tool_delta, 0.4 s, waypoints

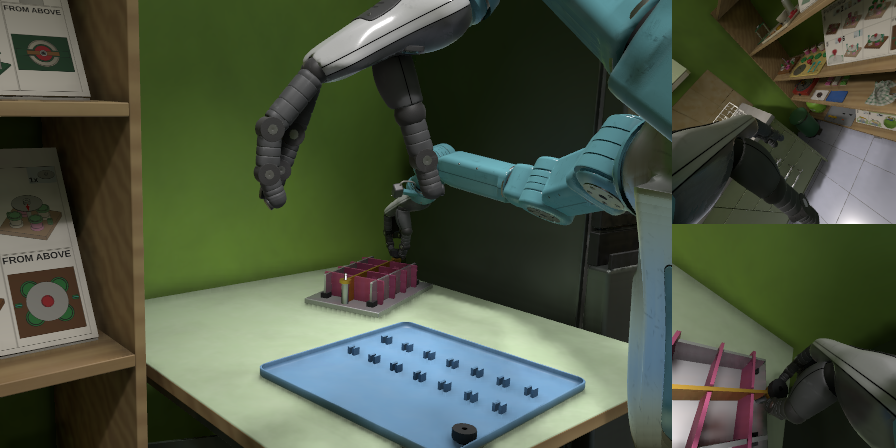R 140 324 1468, 0 100 0, -43 0 90, 16, tips 16 26 124, 15 70 126, 6 45 70. L 15 63 493, 1 100 0, 95 -1 31, 96, tips 15 12 123, 21 -106 124, 4 -106 125. Base. Camera 400, 1 18 98, 100 -3 0

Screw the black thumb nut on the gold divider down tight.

R500500500500500500487t483509500i515491500m500500499 B500500500
